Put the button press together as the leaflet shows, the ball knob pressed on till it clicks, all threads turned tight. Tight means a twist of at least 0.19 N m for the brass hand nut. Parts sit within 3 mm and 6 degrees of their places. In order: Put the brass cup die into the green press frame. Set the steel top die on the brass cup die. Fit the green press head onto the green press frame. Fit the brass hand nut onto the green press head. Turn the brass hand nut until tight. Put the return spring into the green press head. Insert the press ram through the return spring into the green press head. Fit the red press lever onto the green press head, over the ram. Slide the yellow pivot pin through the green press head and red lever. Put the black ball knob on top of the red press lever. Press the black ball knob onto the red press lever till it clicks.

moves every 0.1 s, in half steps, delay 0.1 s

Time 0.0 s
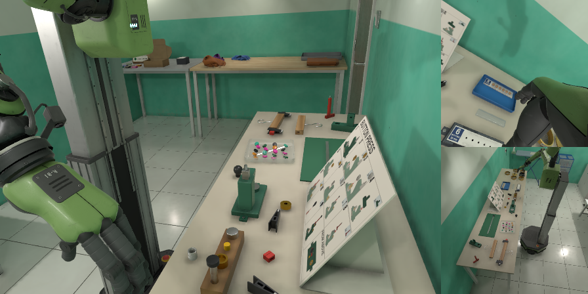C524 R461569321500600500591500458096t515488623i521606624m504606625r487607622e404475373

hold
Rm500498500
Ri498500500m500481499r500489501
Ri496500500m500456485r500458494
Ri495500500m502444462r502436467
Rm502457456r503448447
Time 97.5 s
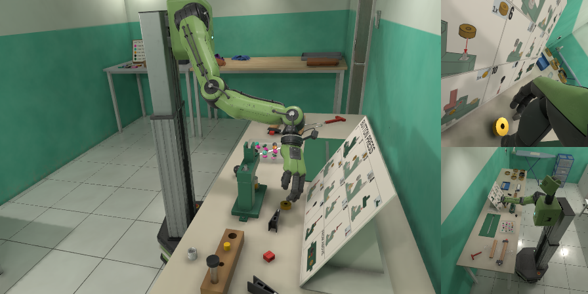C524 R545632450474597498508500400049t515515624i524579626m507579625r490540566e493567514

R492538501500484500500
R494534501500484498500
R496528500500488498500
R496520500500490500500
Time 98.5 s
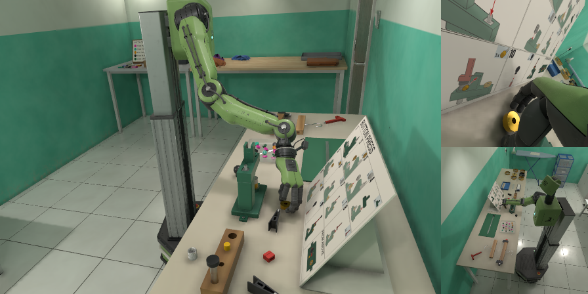C524 R543640450475597494521500402049t515515624i524579625m507579625r490540566e490570515

Ri500495500
Rt500504500i500494500m500495500
Rt500504500i500494500
Rt500504500i500494500m500495500
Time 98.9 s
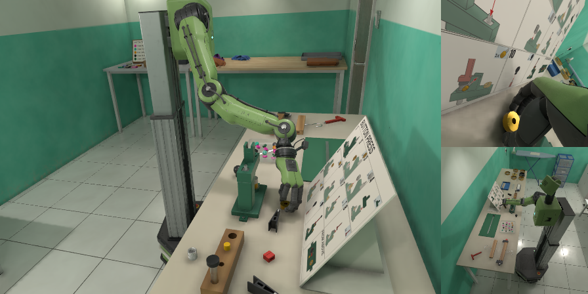C524 R543640450475597494521500402038t515520624i524574626m506574625r490540566e490570515

Rt500504500i500494500m500495500
Rt500504500i500494500
Rt500504500i500494500m500495500
Rt500502499i500497499m500499499
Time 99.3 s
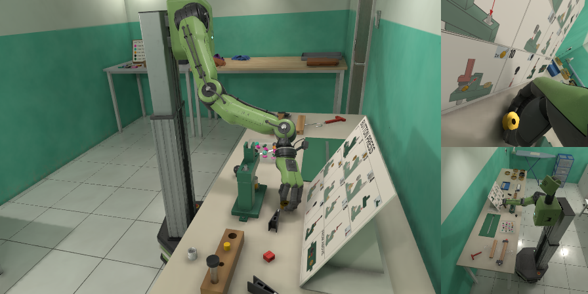C524 R543640450475597494521500402029t515524625i524567626m506568625r490540566e490569515

Rt501508498i499496498m500498499r500500499
Rt501514497i499494498m500496498r500500497
Rt501515496i499493498m500494498
Ri499492498r500500497
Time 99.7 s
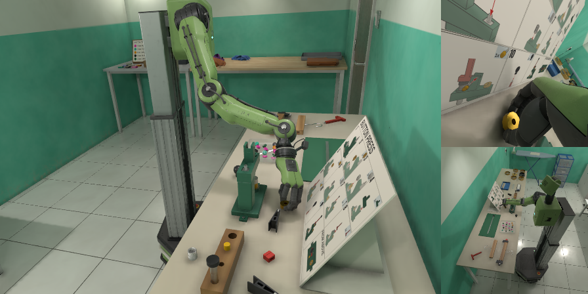C524 R543640450475597494521500402026t515526624i524567625m506567625r490540564e490570515

Ri499491498m500494498r500500497
hold
Rr500501497
R500496500500502500500
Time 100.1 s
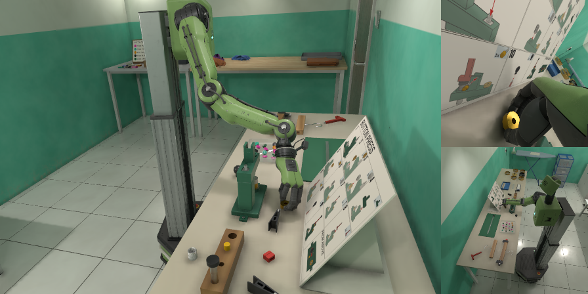C524 R543640450475597494521500402026t515526624i524567625m506567625r490540560e490570515

R500490500500506500500r500501497
R500480500500512500500
R502470500500518500500
R504462500500520500500t502514497r500501498
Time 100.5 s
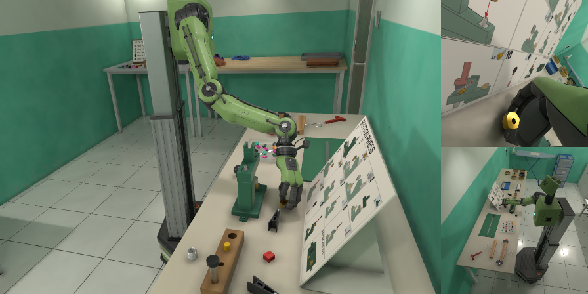C524 R543638450475597496515500401026t515526624i524567626m506567625r490541557e491569514

R504460502500520500500
R518454516502510502500
R542446536505494506500
R559438550507480505500
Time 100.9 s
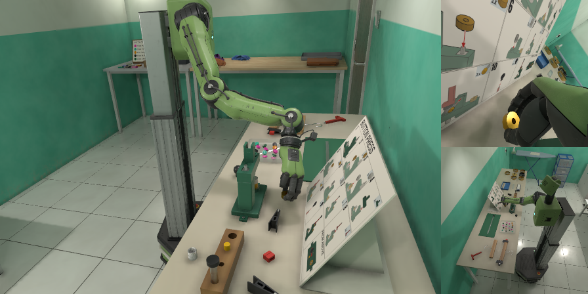C524 R545630451474597499504500400026t515526624i524567626m506567625r490542556e493567514

R568436555507472505500
R566436555505466506500
R562436552505464506500
R559432550502464504500
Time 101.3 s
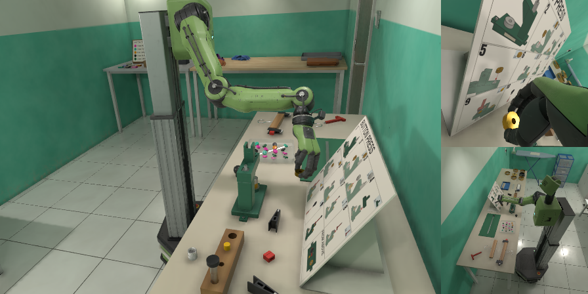C524 R559615463470595497526505404026t515526624i524567626m506567625r490542556e498567516

R557430550500464502500
R556426553498462502500
R552422551498464502500t503514497r500501500
R548418551496464500500
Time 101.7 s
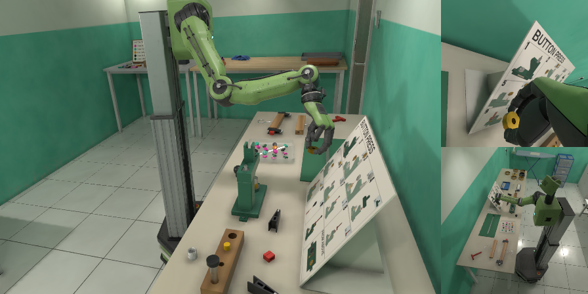C524 R570600473470595489551506414026t515526624i524567626m506567625r490542556e502567517

R544418552496464498500
R542418554494464499500
R538418558494466499500
R537420563494466497500
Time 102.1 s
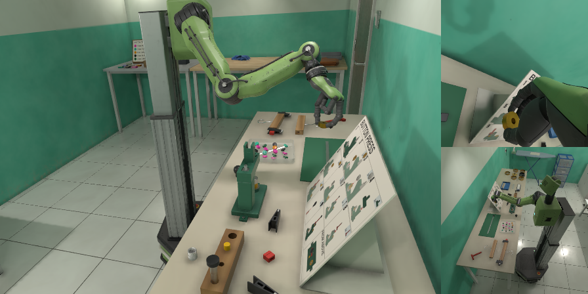C524 R580583483475594478571502430026t516526624i524567626m506567625r490543556e508566520

R537424567494464497500
R535432571496464496500
R534440575497466494500
R529456567497472494500
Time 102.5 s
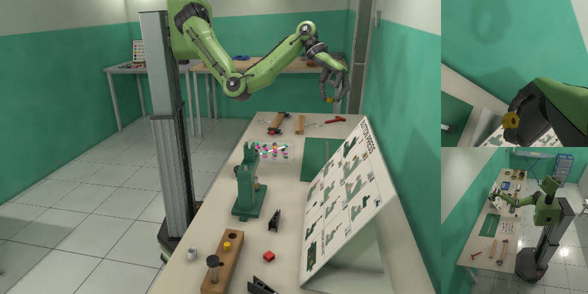C524 R587568497484594468587498450026t516526624i524567626m506567625r490543556e515566526

R521472552500480496500
R513486531500488498500
hold
hold
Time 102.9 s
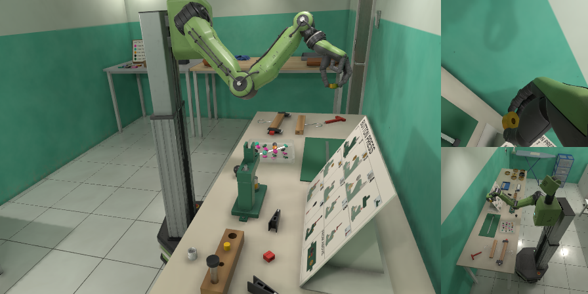C524 R591563506491594466592495462026t516526624i524567626m506567625r490543556e518566530

R500500502
hold
hold
B500500501
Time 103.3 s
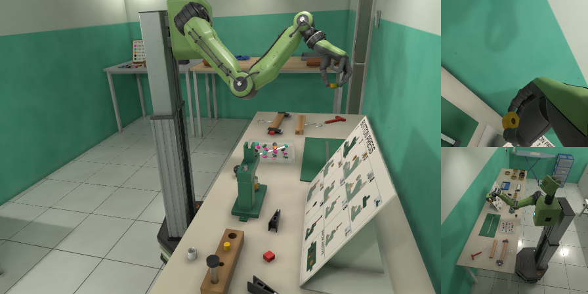C524 R591563506491594466592495462026t516526624i524567626m506567625r490543556e519566530

B500500506
B500500516
B500500529
R502500504500500500500 B500500541
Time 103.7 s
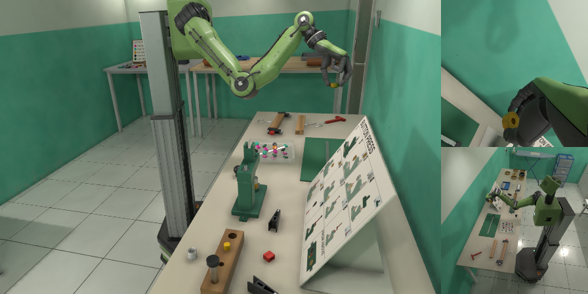C524 R594563510492594466593495465026t516526624i524567626m506567625r490543556e522566532

B500500552
B500500561
R500498502 B500500568
B500500574
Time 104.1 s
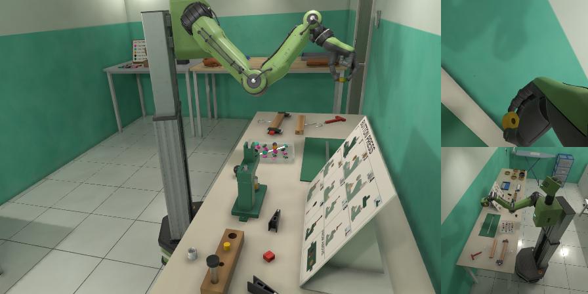C524 R610563533498594465598495480026t516526624i524567626m506567625r490543556e535566544

R500498502 B500500579
B500500581
B500500581
B500500580
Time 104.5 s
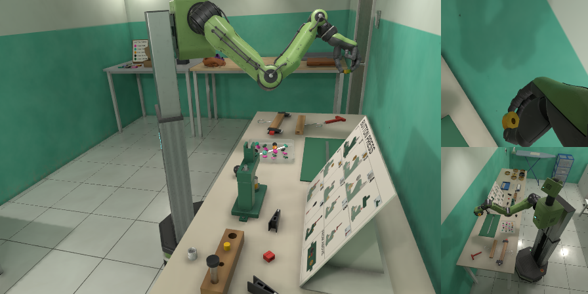C524 R625563569506594466600495503026t516526624i524567626m506567625r490543556e550566564

B500500576
B500500571
B500500564
B500500556
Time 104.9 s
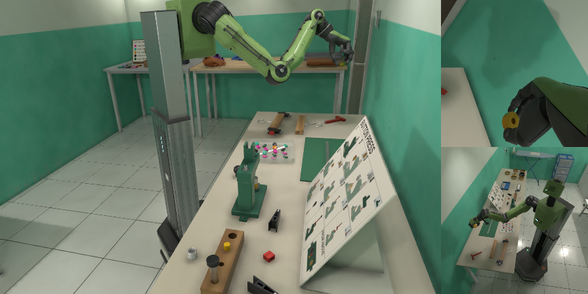C524 R631563602512594468597495522026t516526624i524567626m506567625r490543556e557566580

B500500546
B500500535
R500500498 B500500522
B499500511
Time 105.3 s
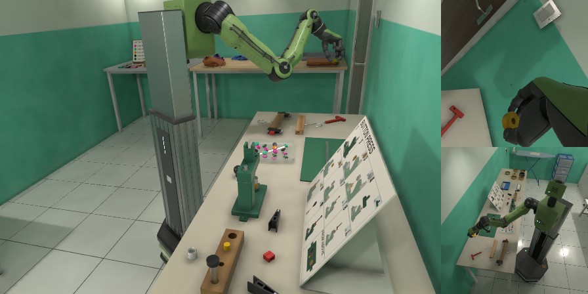C524 R631563628517594470593495536026t516526624i524567626m506567625r490543556e562566595

R500498496 B495500502
B485500500
B473500499
B460500500
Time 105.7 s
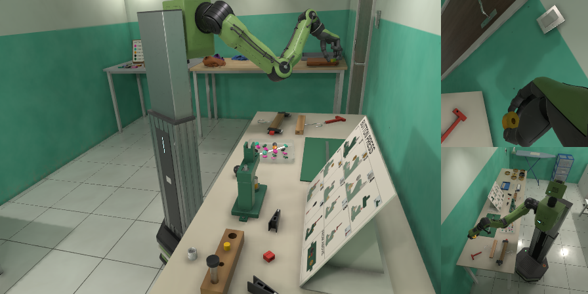C524 R630563628517594469593495537026t516526624i524567626m506567625r490543556e560566594

B450500501
Rt501514497m500495499 B442500501
R496498498 B437500501
B433500501
